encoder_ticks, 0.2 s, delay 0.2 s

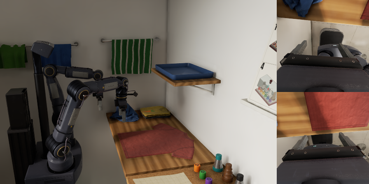R joints -28 26 6 79 -19 87 36, 441 -55 143, 0 0 -100, 0 -100 0, 110. L joints 60 -15 69 105 -6 83 9, 322 196 142, 0 0 -100, 0 -100 0, 110. Torso joints 359. Base. Camera 207 -1547 729, 21 94 -27, 97 -23 -1
1732,2341,2116,2943,1829,3042,2462,110,2729,1877,2832,3247,1981,2992,2149,110,359,0,0,2048

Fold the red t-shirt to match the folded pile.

1731,2341,2117,2943,1829,3042,2463,110,2727,1876,2828,3248,1982,2992,2147,110,359,79,-75,2049
